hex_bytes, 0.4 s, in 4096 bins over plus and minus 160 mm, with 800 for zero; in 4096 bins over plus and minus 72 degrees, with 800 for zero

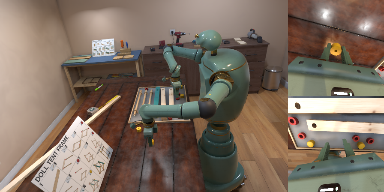R 161 716 1284, 0 100 0, -16 0 99, 43. L -51 743 818, 0 100 1, 10 -1 100, 32. Base. Camera 825, -6 48 88, 99 12 0

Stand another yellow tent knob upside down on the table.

8008018008008008009C6800800800800800800FF6722A33800
